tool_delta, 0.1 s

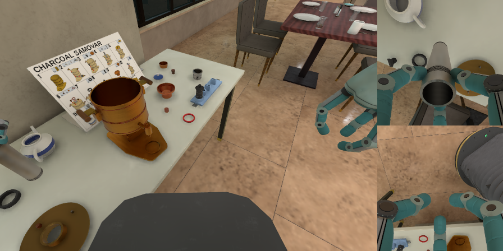R 303 262 215, 0 100 0, -92 0 -40, 31, tips 0 -23 147, 20 11 147, -21 12 147. L -483 329 244, -4 100 2, 91 3 40, 36, tips 0 24 146, 24 -14 146, -23 -14 146. Base. Camera 570, 0 74 67, 100 0 0

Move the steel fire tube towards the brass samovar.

R500500500500500500501t500500500i500500500m500500500 L483563494498498500485t500480490i475514487m525516486 B500500500
